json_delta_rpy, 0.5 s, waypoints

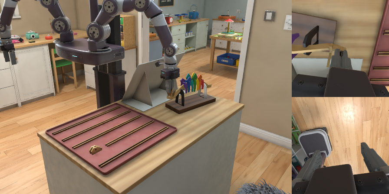R 321 -432 198, 0 0 -100, 0 -100 0, 94. L -111 555 130, 0 0 -100, 98 -21 0, 5. Base. Camera 955 1363 650, -68 -62 -39, -68 74 0

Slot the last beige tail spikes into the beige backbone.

{"right": {"position": {"x": -0.1, "y": 0.0, "z": 0.0}}, "left": {"position": {"x": 0.5, "y": -0.3, "z": -5.9}, "rotation": {"roll": -0.4, "pitch": 0.4, "yaw": 0.0}, "grip": 0.00}, "base": {"forward": -0.1, "left": 0.0, "turn_left": 0.0}}
